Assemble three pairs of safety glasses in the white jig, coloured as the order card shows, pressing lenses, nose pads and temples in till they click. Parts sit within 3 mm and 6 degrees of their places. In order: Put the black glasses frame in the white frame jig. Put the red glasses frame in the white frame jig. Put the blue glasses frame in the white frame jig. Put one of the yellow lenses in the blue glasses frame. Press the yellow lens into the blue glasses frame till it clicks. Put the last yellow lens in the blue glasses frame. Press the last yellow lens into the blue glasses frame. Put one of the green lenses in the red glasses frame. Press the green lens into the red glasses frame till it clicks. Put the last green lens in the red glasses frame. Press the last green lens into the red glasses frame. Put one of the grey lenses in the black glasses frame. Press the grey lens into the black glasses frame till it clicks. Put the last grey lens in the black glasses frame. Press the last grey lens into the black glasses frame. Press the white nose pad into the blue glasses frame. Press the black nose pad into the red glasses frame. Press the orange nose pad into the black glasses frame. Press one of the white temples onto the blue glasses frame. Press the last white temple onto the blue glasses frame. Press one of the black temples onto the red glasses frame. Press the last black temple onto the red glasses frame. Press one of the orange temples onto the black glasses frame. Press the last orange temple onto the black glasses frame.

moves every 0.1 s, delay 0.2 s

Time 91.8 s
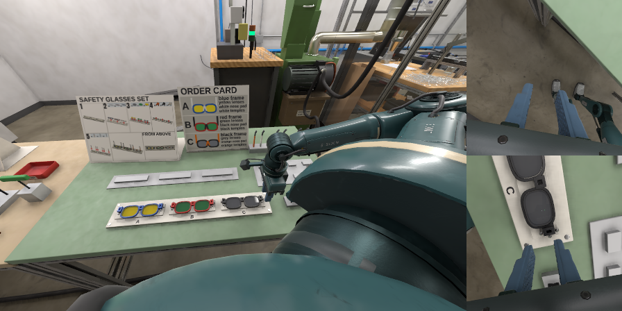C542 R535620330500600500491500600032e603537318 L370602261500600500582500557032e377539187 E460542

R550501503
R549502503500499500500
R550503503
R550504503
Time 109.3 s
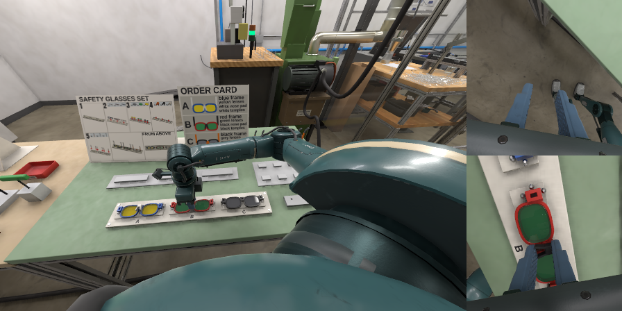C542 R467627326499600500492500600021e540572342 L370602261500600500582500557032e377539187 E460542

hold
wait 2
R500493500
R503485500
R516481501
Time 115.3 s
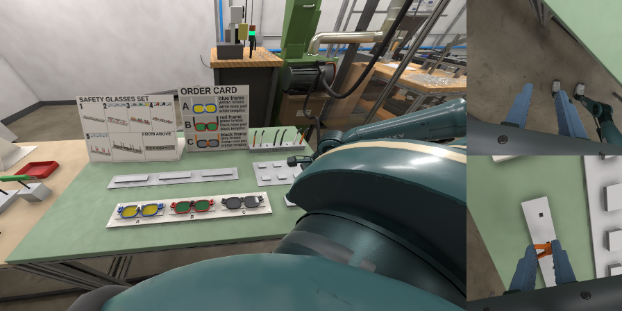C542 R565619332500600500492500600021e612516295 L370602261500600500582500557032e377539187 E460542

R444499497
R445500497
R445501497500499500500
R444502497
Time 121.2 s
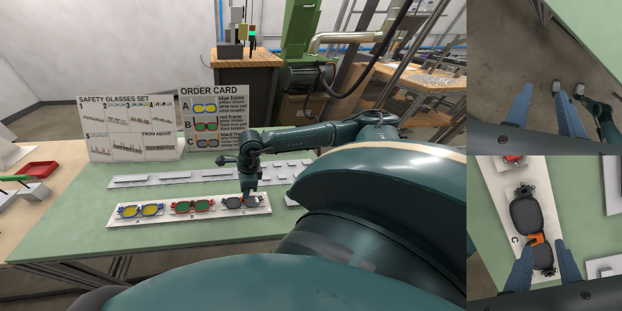C542 R514619334500600500496500600030e588553332 L370602261500600500582500557032e377539187 E460542

R511489526500519499490
R512489527500519499500
R512490526500518500500
R512490526500519500500
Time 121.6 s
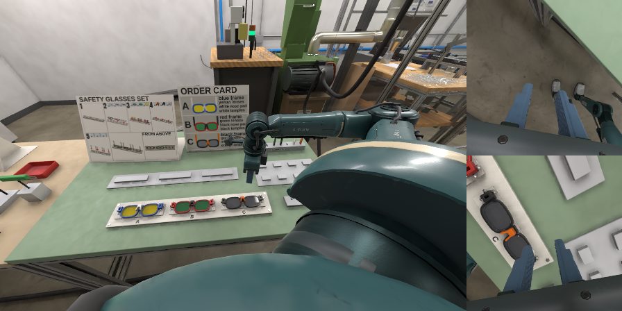C542 R519612345500600500522500598026e592549330 L370602261500600500582500557032e377539187 E460542

R511491526500519500500
R511491527500519500500
R512490527500518500500
R512490526500519500500
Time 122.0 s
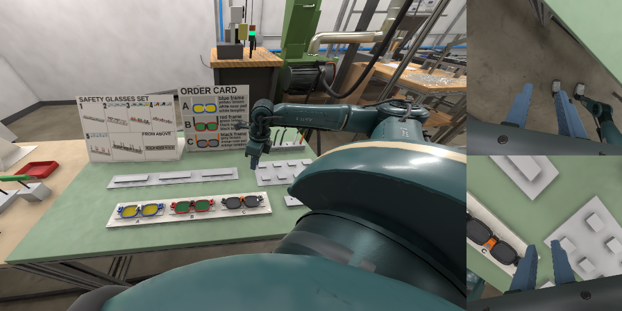C542 R524608356500600500547500588020e593547329 L370602261500600500582500557032e377539187 E460542

R511491526500519500500
R511491527500518500500
R511491526500518500500
R511491527500519500500
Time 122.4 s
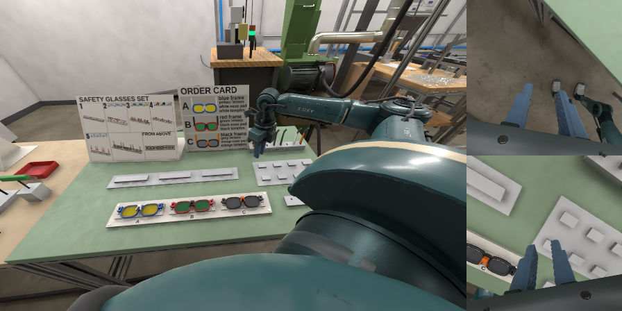C542 R529604367500600500570500572020e593546329 L370602261500600500582500557032e377539187 E460542

R510491528500519500500
R509492528500518500500e492499507
R508493528500518500500e490499508
R508493528500519500500e488502509
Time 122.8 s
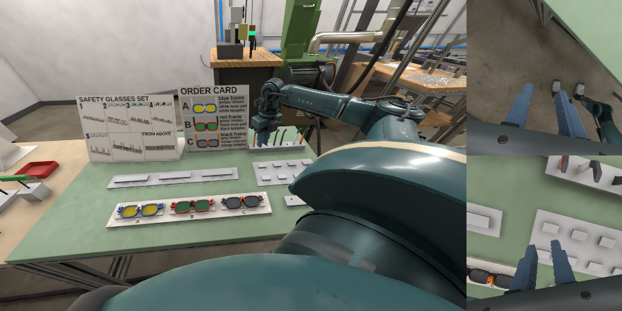C542 R534600378500600500586500550020e591547330 L370602261500600500582500557032e377539187 E460542

R507494529500519499500e485506510
R506494534500518499500
R504495537500515500500
R502497536501510500500
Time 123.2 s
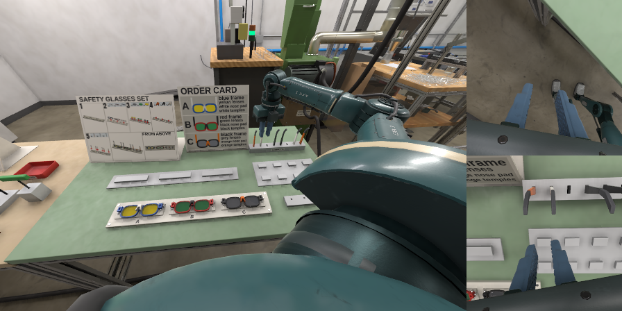C542 R537597390500600499597500525020e586548334 L370602261500600500582500557032e377539187 E460542

R500499529
R500500517
R500500506
hold
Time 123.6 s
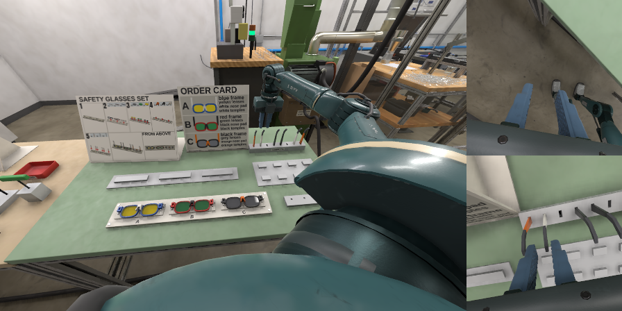C542 R539596404500600499600500509020e575550340 L370602261500600500582500557032e377539187 E460542

hold
R500512500500501500500
R501525501
R501535501500501500500
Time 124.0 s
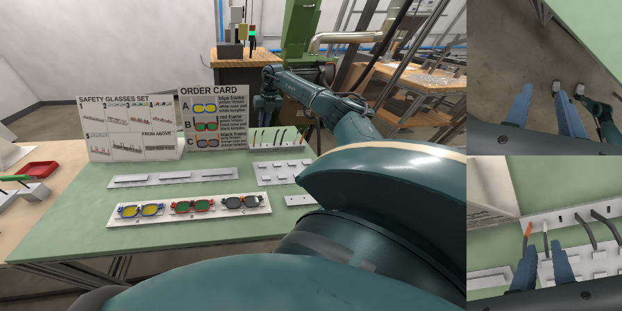C542 R539596406500600500600500510020e574550341 L370602261500600500582500557032e377539187 E460542

R500537501500501500500
R500531500
R500521500
R500511500
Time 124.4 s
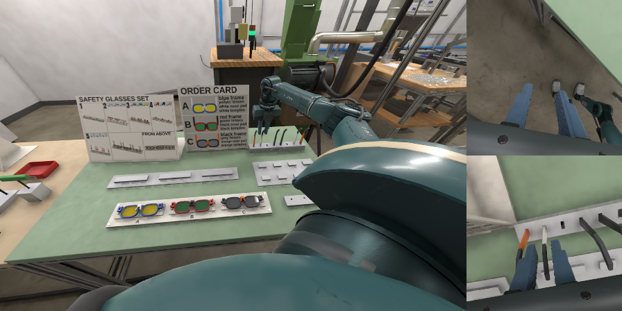C542 R539609406500600500600500508020e574553340 L370602261500600500582500557032e377539187 E460542

hold
hold
R500499500500500500480
hold
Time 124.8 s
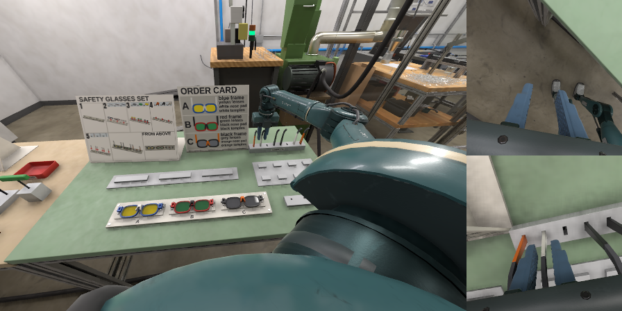C542 R539615406500600500600500508020e574555340 L370602261500600500582500557032e377539187 E460542

hold
hold
hold
hold
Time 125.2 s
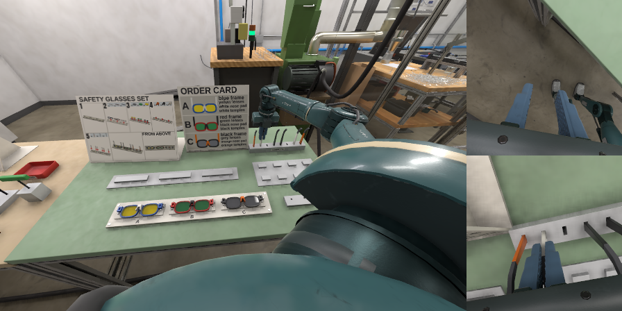C542 R539614406501600500600500508005e574555340 L370602261500600500582500557032e377539187 E460542

R499493500
R499486499
R499478499
R500475497
R501477483
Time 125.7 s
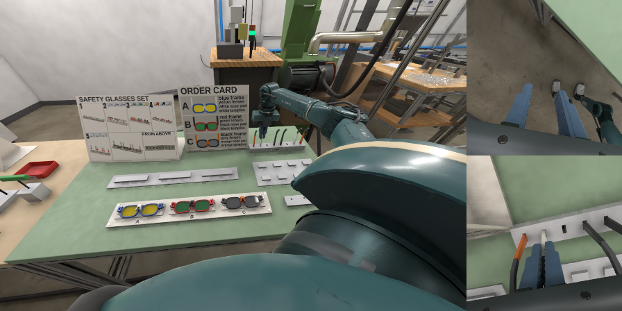C542 R539612406501600500600499508005e574554340 L370602261500600500582500557032e377539187 E460542

R502483467
R495490455
R484496452
R469500457
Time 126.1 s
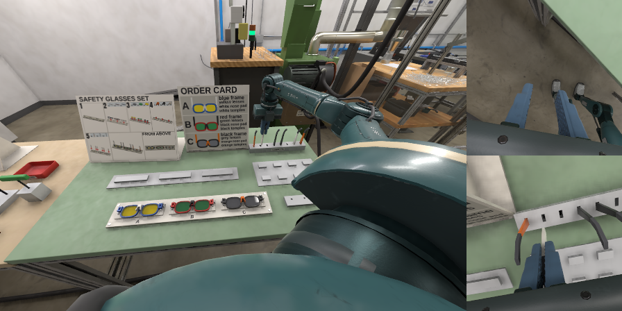C542 R539603399500600501600499508005e581551337 L370602261500600500582500557032e377539187 E460542

R458501465
R452501472498500500500
R448501475
R447501478
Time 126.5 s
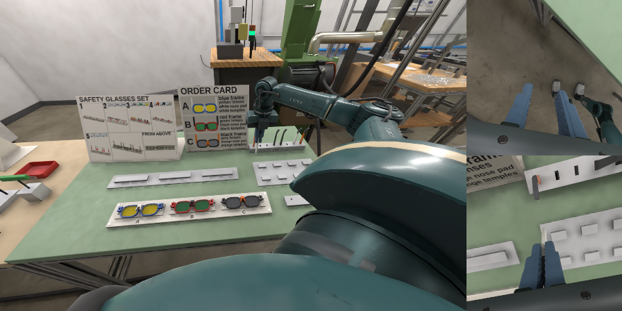C542 R528601382500600501600500508005e585550334 L370602261500600500582500557032e377539187 E460542

R447501479
R448500480e462507514
R447500479
R447500480
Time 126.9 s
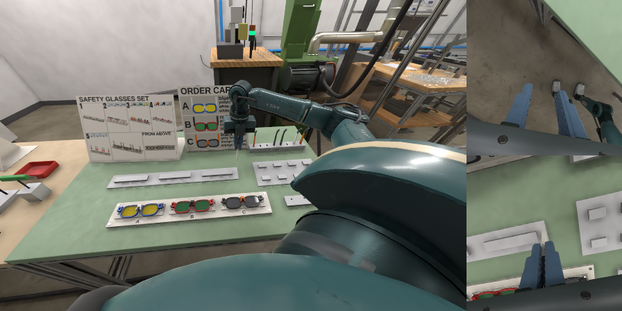C542 R506602373500600500600500508005e572555341 L370602261500600500582500557032e377539187 E460542

R447501479
R447500480
R447500480499500500500
R447501480
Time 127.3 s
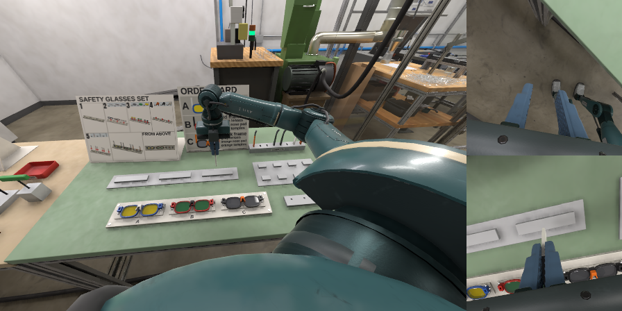C542 R483602364500600500600500508005e554558345 L370602261500600500582500557032e377539187 E460542

R448500480
R448500480
R447500480
R446501479
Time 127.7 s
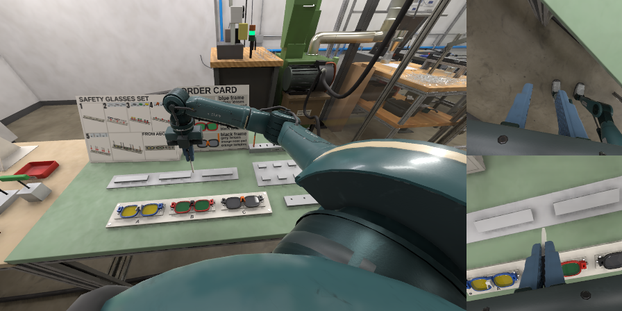C542 R461602356501600499600499508005e533560345 L370602261500600500582500557032e377539187 E460542

R448501480500500501500
R447500480
R447500479
R447501477
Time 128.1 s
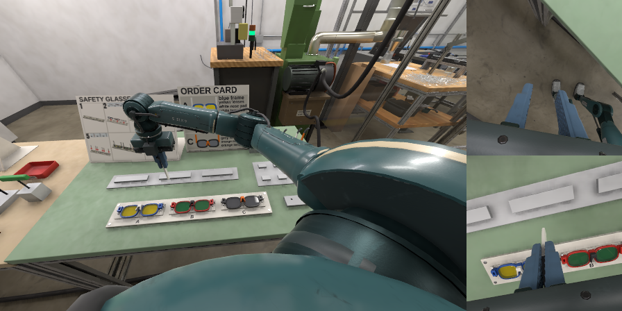C542 R438603348501600499600499508005e511558339 L370602261500600500582500557032e377539187 E460542

R449503475
R454504469
R460506465
R474506467500500500500
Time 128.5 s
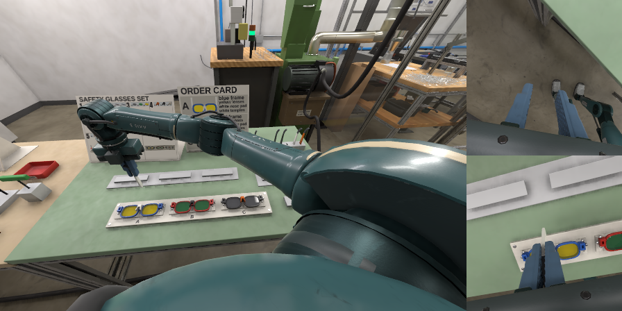C542 R417603339501600498600500508005e490554326 L370602261500600500582500557032e377539187 E460542

R487506473
R497504485
hold
R500500500
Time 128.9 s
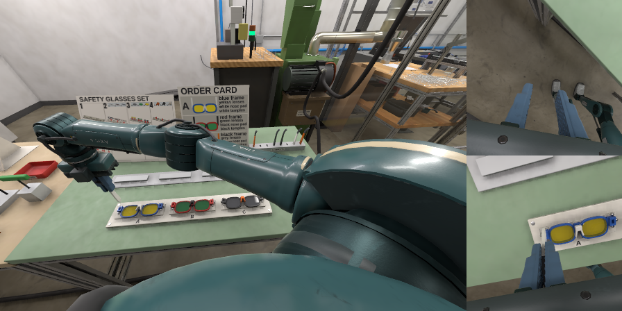C542 R405606325501600499600500508005e478551313 L370602261500600500582500557032e377539187 E460542

hold
hold
R501503497
R502505493
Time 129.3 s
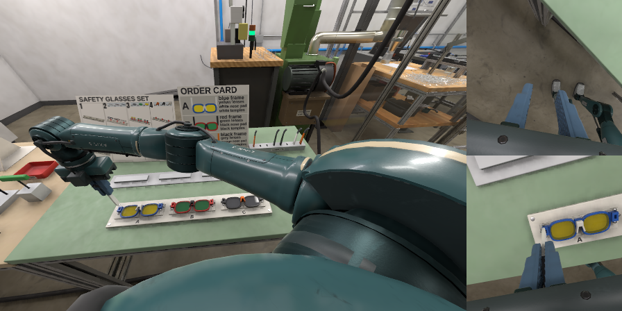C542 R405606324500600499600500508005e478552313 L370602261500600500582500557032e377539187 E460542

R502506494
R501504498
R500503500
R499503500
